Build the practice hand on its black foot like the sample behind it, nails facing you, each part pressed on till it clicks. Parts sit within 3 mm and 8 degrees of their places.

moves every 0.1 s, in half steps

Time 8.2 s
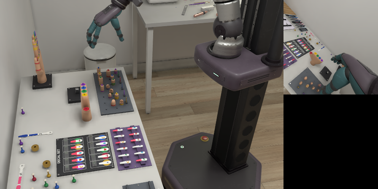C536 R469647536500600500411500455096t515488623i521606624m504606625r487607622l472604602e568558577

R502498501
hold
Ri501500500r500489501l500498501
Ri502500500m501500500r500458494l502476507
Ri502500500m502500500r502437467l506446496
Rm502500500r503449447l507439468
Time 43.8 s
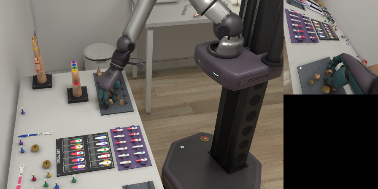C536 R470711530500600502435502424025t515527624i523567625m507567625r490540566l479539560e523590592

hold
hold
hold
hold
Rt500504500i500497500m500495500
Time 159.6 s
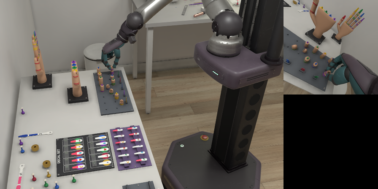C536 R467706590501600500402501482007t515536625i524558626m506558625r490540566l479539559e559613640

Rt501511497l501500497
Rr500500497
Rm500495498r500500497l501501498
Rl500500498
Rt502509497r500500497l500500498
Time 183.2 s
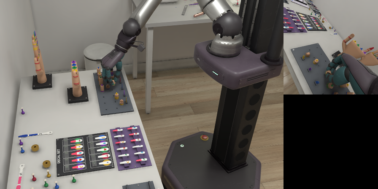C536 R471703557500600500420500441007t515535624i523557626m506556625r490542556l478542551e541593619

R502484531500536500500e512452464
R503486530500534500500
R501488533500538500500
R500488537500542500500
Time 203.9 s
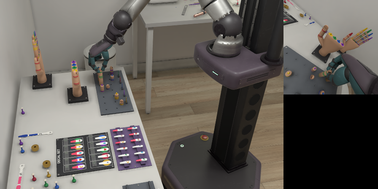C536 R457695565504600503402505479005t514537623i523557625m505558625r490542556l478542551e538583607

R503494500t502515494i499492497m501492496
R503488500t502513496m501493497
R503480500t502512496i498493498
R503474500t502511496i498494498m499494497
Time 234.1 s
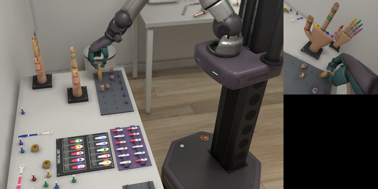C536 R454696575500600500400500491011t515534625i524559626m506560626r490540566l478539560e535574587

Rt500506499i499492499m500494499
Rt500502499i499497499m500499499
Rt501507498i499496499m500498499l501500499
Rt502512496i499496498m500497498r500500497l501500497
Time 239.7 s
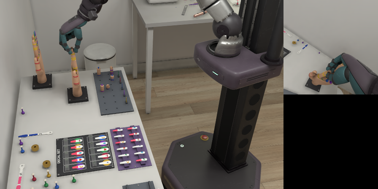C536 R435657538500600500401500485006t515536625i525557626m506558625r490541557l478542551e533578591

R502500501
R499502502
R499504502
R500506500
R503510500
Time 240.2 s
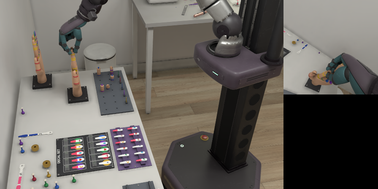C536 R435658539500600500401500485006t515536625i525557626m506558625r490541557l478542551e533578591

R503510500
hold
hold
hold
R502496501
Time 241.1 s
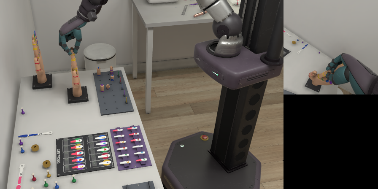C536 R435658539500600500401500485006t515536625i525557626m506558625r490541557l478542551e533578591

hold
R502498501
R500498503
R500500503
R502504501
R502506501
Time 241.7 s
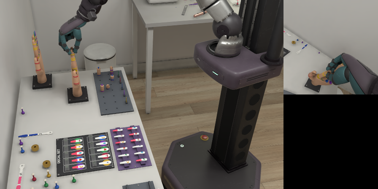C536 R434658539500600500401500485006t515536625i525557626m506558625r490541557l478542551e533578591

R503508500
hold
hold
hold
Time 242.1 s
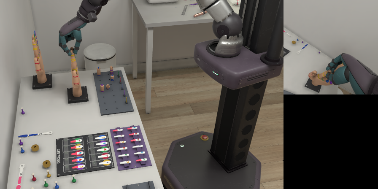C536 R434659539500600500401500484006t515537625i525557626m506558625r490541557l478542551e532578591

R504508501500500503500t500505499i499496499m500498499r500499509l501497508
R507514500501498506500t501514495i498491497m500494497r500499507l501497507
R509520502t502524491i497487495m500489495r500500503l501499503
R510526503t504527488i496486494m500488494r500500497l501501498
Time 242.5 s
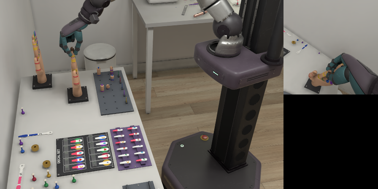C536 R435660539497600500401497484005t514537624i525556626m506558625r490540563l479540557e533577590

R508526503502500501500i496486494r500500497
R506522502r500500497l500501498
Rt504526489r500501497l500500498e495508504
hold
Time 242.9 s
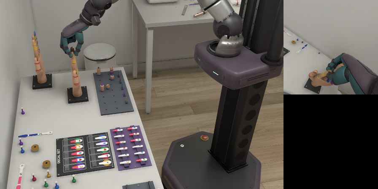C536 R435661538496600500401496484005t514538624i525556626m507558625r490541559l479540554e533577590

Rr500501497l500501498
hold
hold
R502512504r500501499l500501499
R500504503
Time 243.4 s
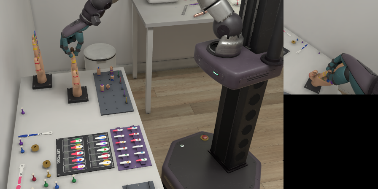C536 R435661539496600501401496484005t514538624i525556626m507558625r490542557l478542552e533578590

R500500503
R500498503
hold
hold
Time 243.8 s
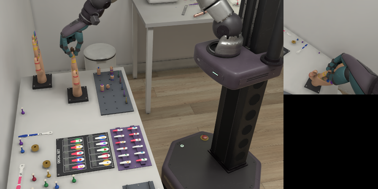C536 R435661539497600501401497484005t514537624i525556626m507558625r490542556l478542551e533578591

R502498501500508500500
R502498501500516500500
R502498501500522500500
R502500501500522500500
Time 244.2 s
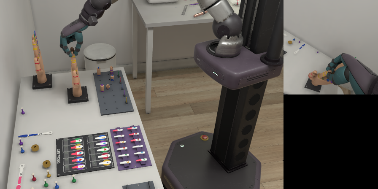C536 R435661539497600501400497493005t514538624i525556626m507559625r490542556l478542551e534576588

R502498501500516500500
hold
hold
hold
hold
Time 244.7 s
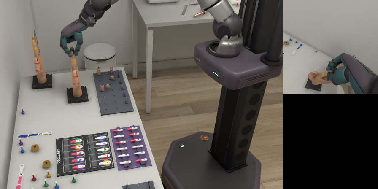C536 R435661539497600501400497498005t514538624i525556626m507559625r490542556l478542551e534575585

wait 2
Rt503513495i498493497m499493497
Rt499500500i500499500m500499500
Rt500498500i500502500m500502500
Rt500496500i500504500m500504500
Rt501494500i500508500m500507500r500499502l500499501
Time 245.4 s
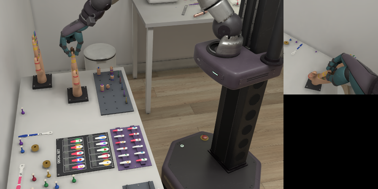C536 R435660539497600501400497498012t513534624i525559626m507562625r490542556l478542551e534575585

Ri500508500m500507500r500497503l501497503
R503500500t501497500i499504500m500501500r500499506l500498503
Rr500499504l501498505
Rt501500500i499499500m499497500r500500503
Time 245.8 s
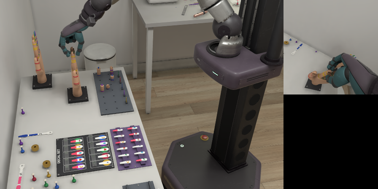C536 R435661539497600501400497498020t514530624i524565626m507564625r490540562l478539556e534575585

Rr500500502l501500504
Ri500499500r500500502l500500502
Rr500500502l500500502
Rr500500502
Rr500500502
hold
R502494501
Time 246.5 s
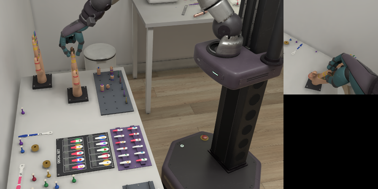C536 R435661539497600501400497498019t515530624i524564626m506563625r490540566l479539559e534575585

R502488501
R502480501
R503474500
R502462501
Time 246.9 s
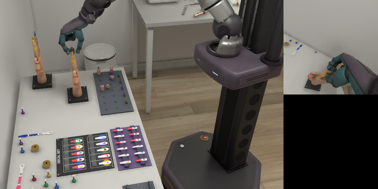C536 R435658539497600501400497498019t515530624i524564626m506563625r490540566l479539559e535574585

R504454505
R516454522500498500500
R530466544500496500500e539484534
R543500566501492498500
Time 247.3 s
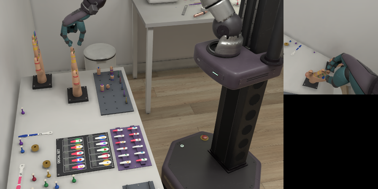C536 R438651543497600501400497496019t515530624i524564626m506563625r490540566l479539559e539572587

R551534582500490497500
R555562588500490497500
R556572589498490499500
R558574590498490499500
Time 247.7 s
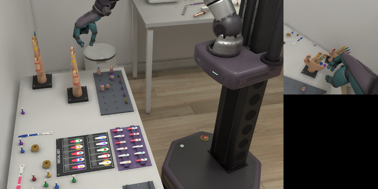C536 R447661558498600501400498490019t515530624i524564626m506563625r490540566l479539559e547571596

R558574590498490499500e535514561
R558574590500490497500e533522564
R558576590500490497500e531528565
R558576590501490498500e532532568
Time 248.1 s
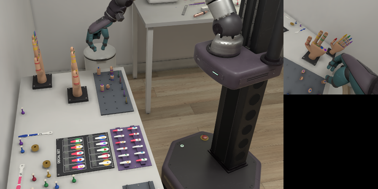C536 R457674574499600500401499484019t515530624i524564626m506563625r490540566l479539559e553574606

R556576586500490500500e531538570
R552580578498492499500
R543586566498492499500
R530586547
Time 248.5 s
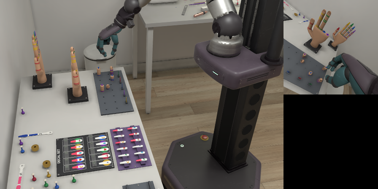C536 R465689587500600499402500479019t515530624i524564626m506563625r490540566l479539559e557581618

R520580527
R511564513
R505546504
R502524501
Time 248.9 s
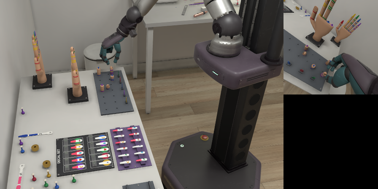C536 R467700590500600499402500478019t515530624i524564626m506563625r490540566l479539559e551583617

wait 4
R503500500
hold
hold
hold
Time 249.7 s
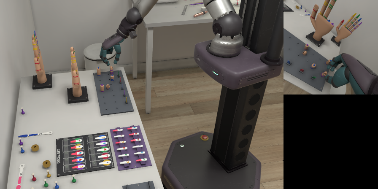C536 R467700590500600500402500479019t515530624i524564626m506563625r490540566l479539559e549582615

R501504498
R500510497501498498500
R500518497
R500522497
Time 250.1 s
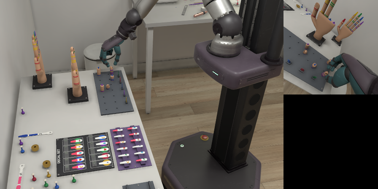C536 R466703590501600500403501478019t515530624i524564626m506563625r490540566l479539559e547583614

R501524498
R501520498
R503516500e464486451
R502510501e471488459
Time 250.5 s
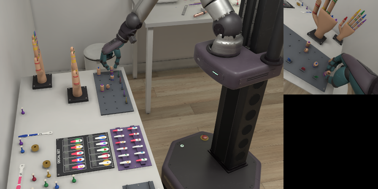C536 R467706590501600500403501478019t515530624i524564626m506563625r490540566l479539559e542582609

R503504500502500501500e483492473
Re494498491
R503500500
hold
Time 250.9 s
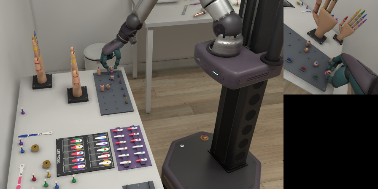C536 R467707590500600501403500478019t515530624i524564626m506563625r490540566l479539559e540581605

hold
hold
Rt500505500i500494500m500495500
hold
Rt500505500i500493500m500495500
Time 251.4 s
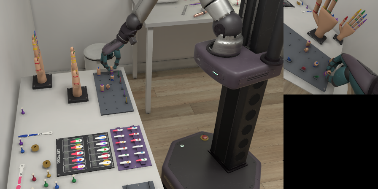C536 R466707590500600501403500478012t515533625i524559626m506560626r490540566l479539559e540581605

Rt500505500i500493500m500495500
Rt500501500i500493500m500495500
Rt500502499i499497499m500499499
Rt501507498i499497498m500498498r500500499l500500499
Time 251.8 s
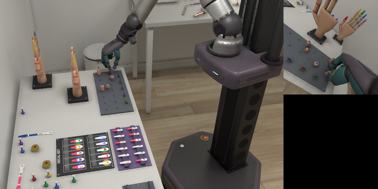C536 R466707590500600501403500478007t515533625i524554627m506556626r490540566l479539559e540581605

Rt502513496i498496498m500497498r500500497l501500497
Rt502514496i499495498m500495498
Ri498494497r500500497
Ri498492497m500494497r500500497l501500497
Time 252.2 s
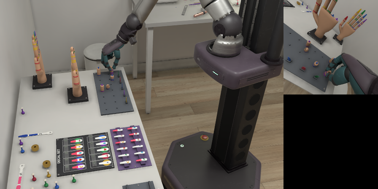C536 R466707590500600501403500478005t515536624i524556626m506557625r490540563l479539557e540581605

hold
Rr500500497
Rr500500497l500500498
hold
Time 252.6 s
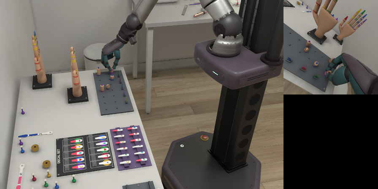C536 R466707590500600501403500478005t515536624i524555626m507557625r491540559l479539554e540581605

hold
R502496501r499501498l500501499
R502494501
R503490500
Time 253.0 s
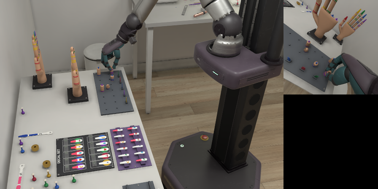C536 R466707590500600501402500478005t515536624i524555626m507557625r490540557l479540552e540581606

R501488498r500502499l500501499
R501482498
R501478498
R500472490
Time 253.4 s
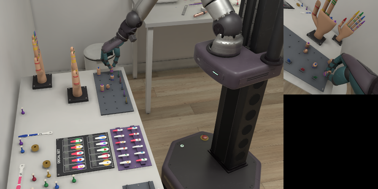C536 R466704590500600501402500478005t515536624i524555626m507557625r490542556l478541551e543581609

R498470476r500501499l500501499
R494472454499500502500
R490474433
R485476412500500503500
